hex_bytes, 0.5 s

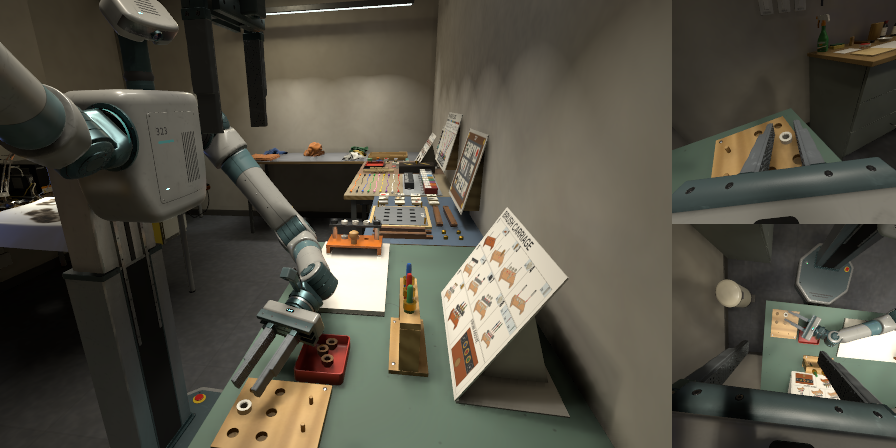R -132 16 521, 0 100 0, 20 0 98, 128. L -168 470 550, -46 36 -81, -87 0 49, 36. Base. Camera 528, -1 30 95, 100 3 0

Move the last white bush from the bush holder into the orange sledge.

8008008008008008000007387FC8F4800800800B82800800800
